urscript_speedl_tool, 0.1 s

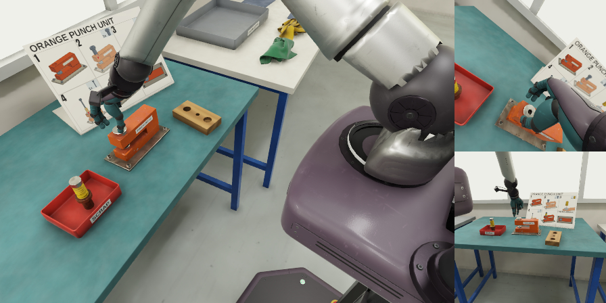R -305 540 606, -1 100 -3, -90 1 44, 40, tips 15 19 124, 24 74 125, 6 74 125, -10 41 66, -21 39 60. Camera 683, 2 72 69, 100 -2 0

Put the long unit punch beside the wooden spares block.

speedl(in_tool([0.242, -0.040, -0.018, 0.00, 0.00, 0.00]), a=5)
rq_move(178)
set_thumb([0.000, 0.010, 0.000])
set_index([0.000, -0.013, 0.000])
set_middle([0.000, -0.010, 0.000])
set_ring([0.000, 0.000, 0.000])
set_little([0.000, 0.000, 0.000])
